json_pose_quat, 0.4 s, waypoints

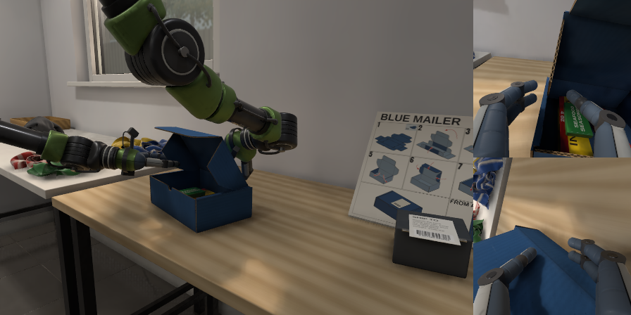R 595 33 92, 5 64 -76, 55 -65 -52, 49, tips 0 -33 145, 12 33 147, -12 33 147. L 469 141 115, 98 5 -20, 7 -100 6, 45, tips 0 31 145, 12 -31 146, -12 -31 146. Base. Camera 77 -726 330, 58 79 -21, 81 -59 1
{"right": {"position": [0.595, 0.033, 0.092], "rotation": [0.322, -0.901, -0.263, -0.123], "gripper": 0.049, "thumb": [0.000, -0.033, 0.145], "index": [0.012, 0.033, 0.147], "middle": [-0.012, 0.033, 0.147]}, "left": {"position": [0.469, 0.141, 0.115], "rotation": [0.003, 0.774, 0.046, 0.631], "gripper": 0.045, "thumb": [0.000, 0.031, 0.145], "index": [0.012, -0.031, 0.146], "middle": [-0.012, -0.031, 0.146]}, "base": [0.000, 0.000, 0.000]}

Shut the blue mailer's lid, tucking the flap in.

{"right": {"gripper": 0.050}, "left": {"position": [0.423, 0.139, 0.125], "rotation": [0.002, 0.774, 0.039, 0.632], "index": [0.012, -0.030, 0.146], "middle": [-0.012, -0.030, 0.146]}}
